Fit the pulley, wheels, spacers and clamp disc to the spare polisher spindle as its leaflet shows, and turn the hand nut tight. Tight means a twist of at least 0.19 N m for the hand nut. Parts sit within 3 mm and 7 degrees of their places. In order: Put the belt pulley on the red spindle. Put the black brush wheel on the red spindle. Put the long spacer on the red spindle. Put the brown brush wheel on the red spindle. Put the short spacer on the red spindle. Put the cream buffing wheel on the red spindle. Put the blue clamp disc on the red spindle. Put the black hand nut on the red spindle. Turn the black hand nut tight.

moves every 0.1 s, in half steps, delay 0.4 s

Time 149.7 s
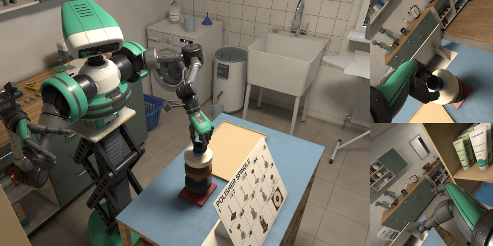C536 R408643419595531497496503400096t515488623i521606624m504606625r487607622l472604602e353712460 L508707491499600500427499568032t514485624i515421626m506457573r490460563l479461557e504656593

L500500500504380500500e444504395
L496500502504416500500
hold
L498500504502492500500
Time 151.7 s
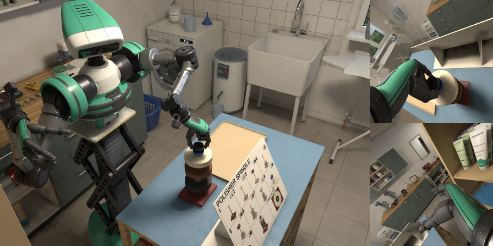C536 R408644419595531497496503400096t515488623i521606624m504606625r487607622l472604602e353712460 L508708490499600501402499521023t516481624i515429625m506457573r490460565l479461558e500651580

L502498502498608502500t498489498m500500497r500500497l500500498
L502498502498604502500
L504498500498602502500i501512497m500500497r500499497l500499498
L504498500498602502500e500538476
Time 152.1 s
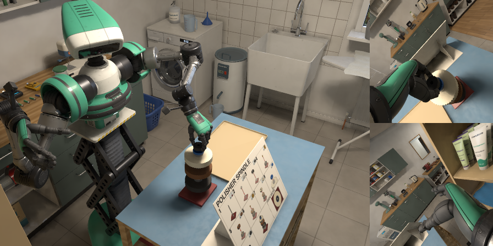C536 R408643419595531497496503400096t515488623i521606624m504606625r487607622l472604602e353712460 L508707490500600501447499585022t516480624i515429626m506457569r491460561l480461555e505655597

L504496500500606502500m500500497
L504496500500610502500m500499498r499499499l500499499
L504496500498614502500
L504496500498608502500
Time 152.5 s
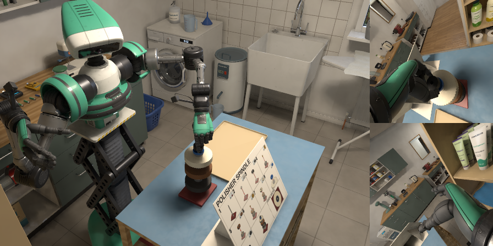C536 R408644419595531497496503400096t515488623i521606624m504606625r487607622l472604602e353712460 L508708491500600500506500600022t516480624i515429626m506457566r491460558l479460553e506661599

L502496500498570502500t497490498m500499499r500499499l500499499
hold
hold
Lr500498499
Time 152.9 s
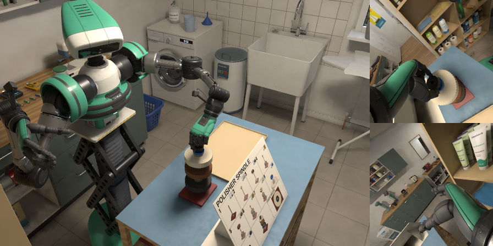C536 R408643419595531497496503400096t515488623i521606624m504606625r487607622l472604602e353712460 L508708491500600500578500563022t517479624i515428625m506456563r490459557l479459552e502668581

L500500500500500500500
hold
hold
hold
